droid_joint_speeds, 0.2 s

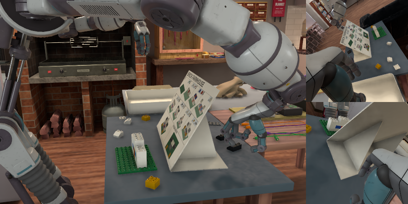R joints 104 65 -118 74 135 -74 -119, 595 -513 848, -1 0 -100, -37 93 0, 32, tips 24 22 136, 24 94 138, 8 54 93. L joints 80 68 -55 109 112 -78 -52, 582 297 1107, 0 1 -100, -1 100 1, 46, tips 21 -25 153, 33 -91 155, 9 -91 154. Torso joints 514. Base. Camera -4 -1130 1224, 40 88 -26, 91 -42 -2

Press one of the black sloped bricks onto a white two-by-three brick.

[-0.07, -0.21, 0.10, 0.07, 0.09, 0.43, 0.56, 0.73, 0.000, 0.000, 0.000, 0.000, 0.000, 0.000, 0.000, 0.000, 0.000, 0.01, -0.01, 0.01, -0.02, 0.01, -0.01, -0.01, 0.61, 0.000, 0.000, 0.000, 0.000, 0.000, 0.000, 0.000, 0.000, 0.000, -0.005, 0.000, 0.000, 0.00]
